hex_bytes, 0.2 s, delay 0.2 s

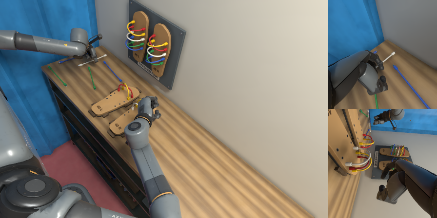R 67 642 557, 67 50 55, -46 -30 83, 8, tips 17 29 108, 25 64 109, 6 44 75, -13 40 67. L -278 728 945, 37 93 1, 48 -18 -86, 8, tips 17 -29 108, 25 -64 109, 6 -44 75, -13 -40 67. Base. Camera 779, 12 75 65, 99 -15 0

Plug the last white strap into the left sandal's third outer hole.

800800800800800800E878008008008008008008008008008008008009766D789693587F54AEA0800800800800800800800800800800800800800800800
